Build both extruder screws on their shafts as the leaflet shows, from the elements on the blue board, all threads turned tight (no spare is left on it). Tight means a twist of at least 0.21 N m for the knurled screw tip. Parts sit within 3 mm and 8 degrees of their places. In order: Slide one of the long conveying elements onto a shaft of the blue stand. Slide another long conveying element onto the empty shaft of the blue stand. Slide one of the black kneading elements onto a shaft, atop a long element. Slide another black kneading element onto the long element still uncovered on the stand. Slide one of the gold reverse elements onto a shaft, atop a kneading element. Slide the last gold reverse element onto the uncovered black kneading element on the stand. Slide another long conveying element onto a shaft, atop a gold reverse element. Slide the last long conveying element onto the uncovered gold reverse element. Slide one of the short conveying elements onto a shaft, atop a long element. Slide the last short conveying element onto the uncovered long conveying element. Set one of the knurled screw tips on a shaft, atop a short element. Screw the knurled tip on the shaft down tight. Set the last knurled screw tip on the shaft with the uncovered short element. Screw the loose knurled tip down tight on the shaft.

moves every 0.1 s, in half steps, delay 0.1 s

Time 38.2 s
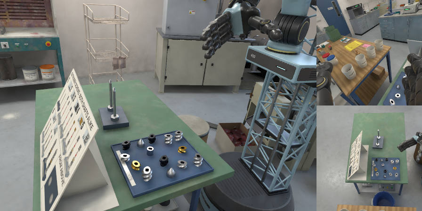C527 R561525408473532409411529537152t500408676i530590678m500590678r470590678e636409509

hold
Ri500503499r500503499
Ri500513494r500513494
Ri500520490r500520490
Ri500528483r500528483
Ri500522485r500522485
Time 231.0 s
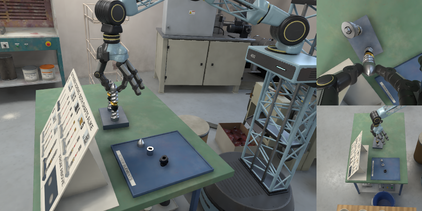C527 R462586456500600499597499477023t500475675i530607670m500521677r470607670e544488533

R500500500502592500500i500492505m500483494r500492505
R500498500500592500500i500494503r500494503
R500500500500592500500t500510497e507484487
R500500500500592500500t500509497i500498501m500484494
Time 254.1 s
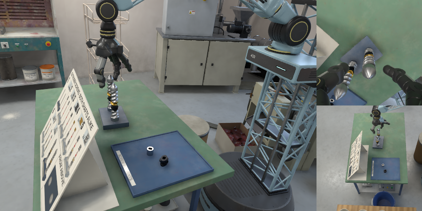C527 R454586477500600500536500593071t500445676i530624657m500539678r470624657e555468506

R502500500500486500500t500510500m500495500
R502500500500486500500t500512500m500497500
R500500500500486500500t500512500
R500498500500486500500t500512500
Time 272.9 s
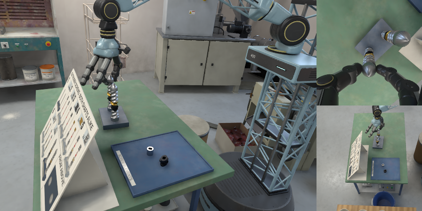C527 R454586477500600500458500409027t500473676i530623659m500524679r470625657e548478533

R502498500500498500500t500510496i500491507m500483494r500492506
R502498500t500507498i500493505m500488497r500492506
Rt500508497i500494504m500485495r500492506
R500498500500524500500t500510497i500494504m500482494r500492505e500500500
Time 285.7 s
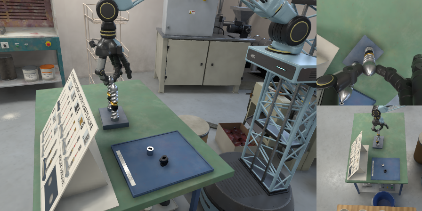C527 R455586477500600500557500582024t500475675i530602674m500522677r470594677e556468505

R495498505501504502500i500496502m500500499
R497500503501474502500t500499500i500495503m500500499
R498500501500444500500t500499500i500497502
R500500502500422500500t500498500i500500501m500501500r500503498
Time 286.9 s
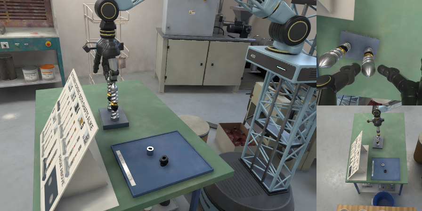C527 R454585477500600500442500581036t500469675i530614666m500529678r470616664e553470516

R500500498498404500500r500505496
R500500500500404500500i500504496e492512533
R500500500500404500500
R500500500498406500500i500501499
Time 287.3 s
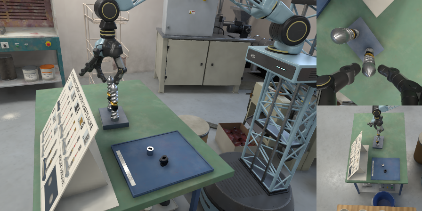C527 R454586477500600500403500526037t500469675i530624658m500529678r470624658e551472523

R502500500498406500500i500503497
R502500500500404500500t500502500m500497500
R500498500500404500500t500504500m500495500e493518529
R500500500500404500500i500504496m500495500
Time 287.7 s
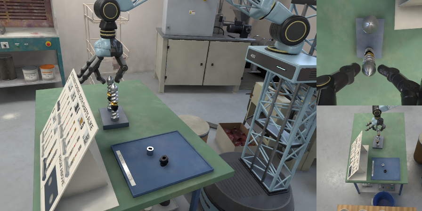C527 R454586478500600500409500459036t500469675i530621661m500528678r470624657e549474528

R500500502498406500500t500504500m500495500
R500500500498408500500t500504500
R500500498500434500500t500501500m500499499
R500500500500470500500t500504499i500503497m500491497r500498502
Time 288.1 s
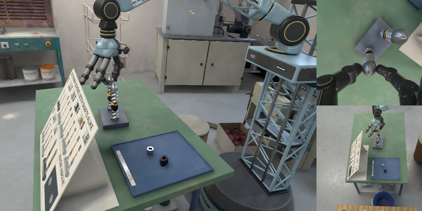C527 R454585477500600499454499411027t500473675i530620661m500524678r470624657e548478534

Rt500510496i500499500m500482493r500494505
Rt500515494i500496503m500475490r500493506
Rt500514495i500494504m500477491r500492506
R502498500500512500500i500496503r500492506
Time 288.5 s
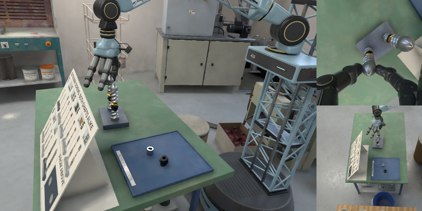C527 R454586477500600500466499406023t500475675i530615665m500521677r470620661e548479534

R502498500500544500500i500498502r500492506
R502500500502576500500m500479492r500492505e504488484
R500498500502590500500i500500499r500492505
R500498500500594500500i500499500r500492505
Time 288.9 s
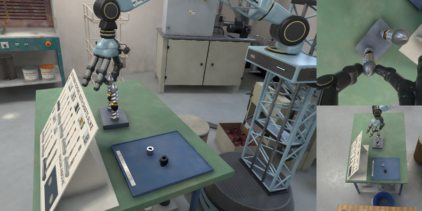C527 R454586477500600500442499419023t500475675i530609670m500521677r470611668e548477533

R500498500500594500500t500512496i500496502r500492505
R500500500500596500500i500493504m500480492r500493504
R500500500500596500500i500492504
R500498500500596500500i500494503m500481493e506488475
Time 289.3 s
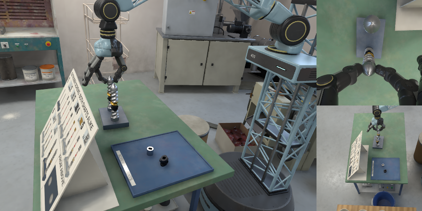C527 R454586478500600500404499472023t500475675i530605671m500521677r470601674e550474527

R500500500500596498500i500495502r500498501
R500500500502596499500i500495502
R500498500502596500500
R500498498502598500500e509490473
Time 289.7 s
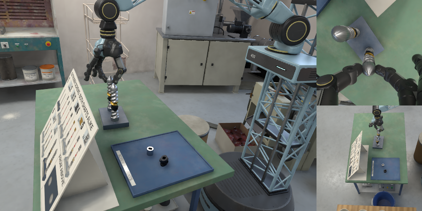C527 R454586478500600500408500539023t500475675i530598675m500521677r470598675e551472522

R498498500500598500500
R498500500500596500500
R498498500502596500500
R498498500502598500500t500512496m500483494r500499500
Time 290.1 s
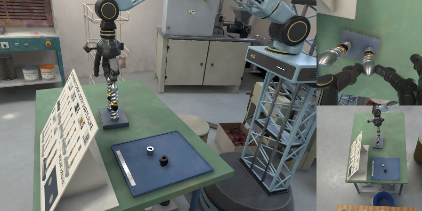C527 R454586478500600500453500588023t500475675i530595676m500521677r470598675e553470516

R498500500502598500500t500511496
R498500500500596500500m500483494r500499500e507496473
R498498500500596500500r500498501
R500500500500586500500
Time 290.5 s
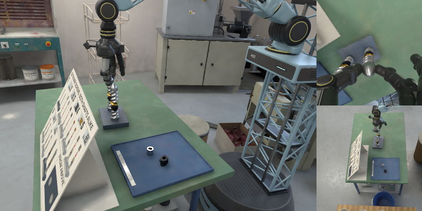C527 R454586477500600500520500598024t500474675i530595676m500521678r470597676e555469509

R505500497502570500500m500484494
R505498497502548500500t500510497m500485494r500499500
R500500498500528500500t500509497m500487495
R500500500500512500500t500504499m500494498
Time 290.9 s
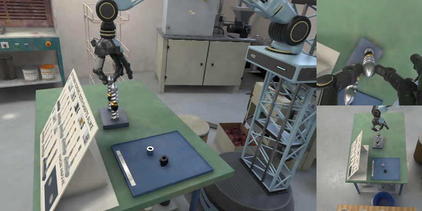C527 R454586478500600500565500576023t500475675i530595676m500521678r470595676e556468504

Rt500499500m500499500r500501500
Rm500501500
Rt500499500
Rt500499500
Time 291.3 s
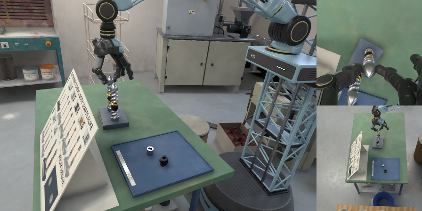C527 R454586478500600500569500573027t500473675i530595676m500523678r470596676e556468503

hold
R500500498500484500500t500496500m500503500
R500500500500464500500e495500519
R500500500498440500500m500504500
R500500502498424500500t500500501i500524486m500499500r500521488
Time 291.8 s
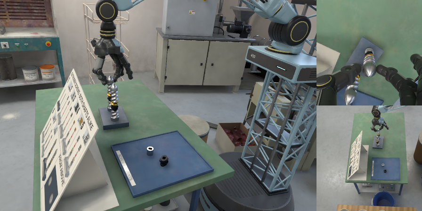C527 R454586477500600500560500580032t500470675i530595676m500526678r470595676e556468505

R500500500498414500500t500504501i500529481m500495500r500529480
R500498500500410500500t500508501
R502498500500410500500t500505500i500511491m500495500
R501500502500412500500t500506500m500499500
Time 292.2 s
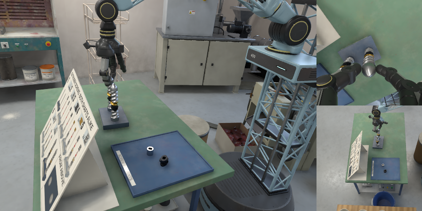C527 R454586477500600500506500600028t500472676i530621660m500524678r470618663e554469510

R502500500498438500500t500505498i500500501m500491497r500505495
R500500502t500512496i500494505m500482493r500502499
R500500502500496500500t500517493i500493506m500472488r500498502
Rt500518493i500490508r500494504
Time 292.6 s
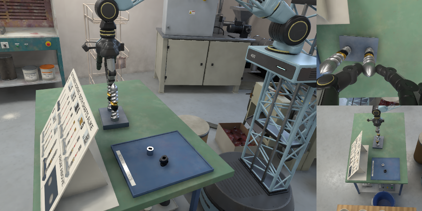C527 R454586477500600500463500593025t500474676i530623659m500522678r470619662e553469514

Rt500518493i500493505m500473489r500492506
R501498502500510500500i500495504r500492506e501500506
R501498502500532500500i500498501r500492505
R501500502500552500500
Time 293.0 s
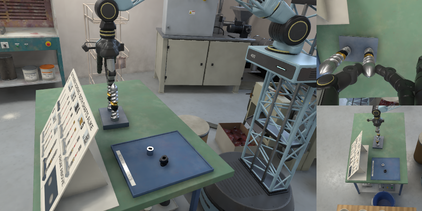C527 R454586477500600500465500594024t500475676i530608670m500522678r470612667e553469514

R502498500500562500500
R502498500500566500500t500518493i500496503r500494503
R500498500500566500500i500494504r500493504
R498498501500564500500i500495503r500493504
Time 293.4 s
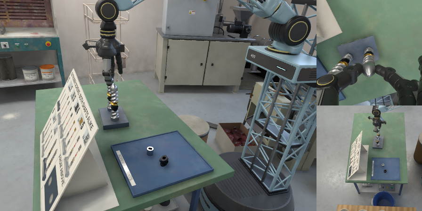C527 R454586477500600500504500600022t500475676i530608670m500521678r470605672e554469511

R498500501500564500500i500501499r500495502
R498500501502560500500i500501499r500497501
R500500500502548500500i500499500r500498501e503498488
R505498497500532500500i500497502m500475489r500498501
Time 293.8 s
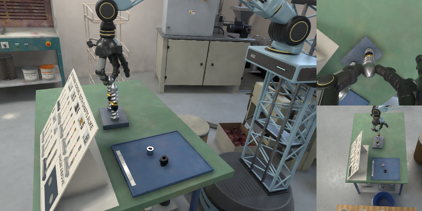C527 R454586478500600500547500588022t500475676i530605672m500520678r470597675e555469506

Ri500496502
hold
hold
R505498495500516500500t500516494i500498501m500476490r500499500
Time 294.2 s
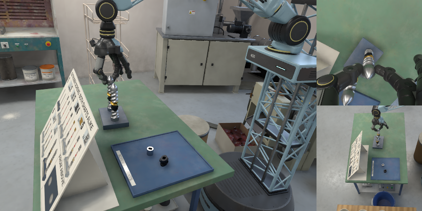C527 R454586478500600500559500581021t500476676i530601674m500520678r470595676e555468506

R505498495500528500500i500497501m500478491
R505498495500522500500t500515495m500479492
Rt500514495m500479492
Ri500497501m500480492
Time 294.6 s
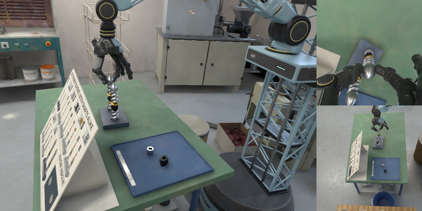C527 R454586478499600500568500573022t500475676i530597675m500521678r470594676e556468504

R506500493t500513495
hold
Rt500507498i500501500m500490497
Rt500501500m500499500
Rt500499500m500501500
hold
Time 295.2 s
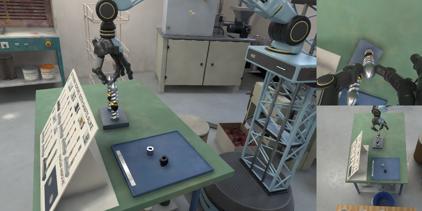C527 R454586478499600500569500573024t500475676i530596676m500522679r470594676e556468504

Rt500499499m500500499
Rt500499500
Rt500495500m500503500
Rt500496500m500503500
Rt500497500
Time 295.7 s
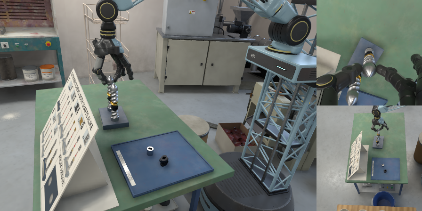C527 R454586477499600500569500573029t500473676i530596676m500524678r470594676e556468504

Rt500500499i500511494m500502500r500511494
Rt500498500i500517490m500503500r500520489
Ri500516490r500520489
R500498500i500516489m500503500r500515490
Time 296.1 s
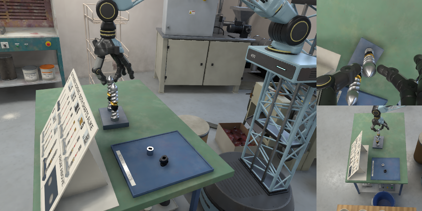C527 R454586477499600500569500573034t500470675i530605671m500528678r470604672e556468504

Ri500513490r500512491
R500492500t500498500r500509493
R500480500i500505496r500506495
R504460501r500502498
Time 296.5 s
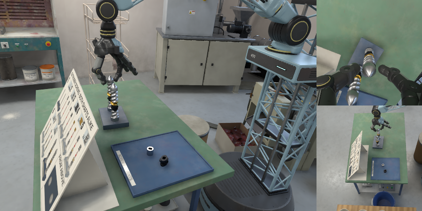C527 R454585477500600500569500573039t500468676i530622659m500530678r470622659e556468504

R512442503
R529430507i500500499r500503497
R547424511
R558424514t500497500i500501499m500504499
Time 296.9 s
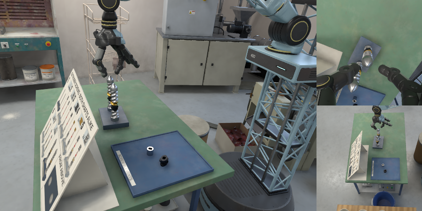C527 R457575478499600500569501573040t500467676i530624658m500530678r470622660e560461505

R560428515t500493500m500507499
R554436513t500490500m500510500
R545446511t500489500m500511500
R533456508t500491500m500509500e529468515
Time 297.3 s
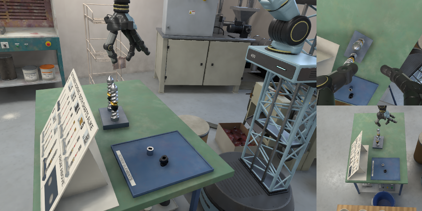C527 R468560481499600500569501573052t500462676i530625656m500536678r470622659e572445507

R523468506m500506500
R513480505t500496500
hold
hold
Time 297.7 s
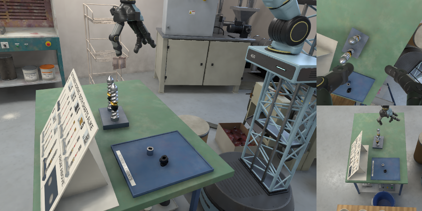C527 R474553482499600500569501573068t500453676i530625657m500545678r470622659e577440510

hold
hold
hold
hold
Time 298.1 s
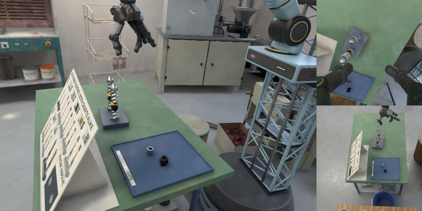C527 R474553483499600500569500573070t500452676i530625657m500545678r470622659e577440510

hold
hold
hold
hold
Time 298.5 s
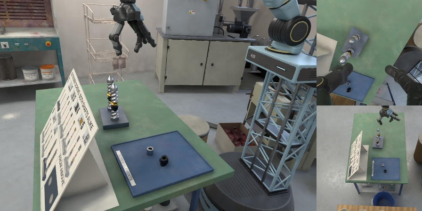C527 R474553483499600500569500573070t500452676i530625657m500545678r470622659e577440510

hold
hold
hold
hold
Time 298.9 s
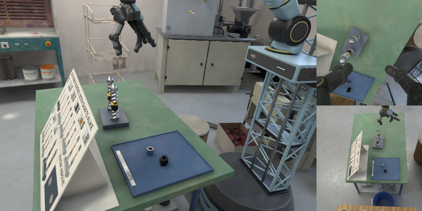C527 R474553483499600500569500573070t500452676i530625657m500545678r470622659e577440510

done
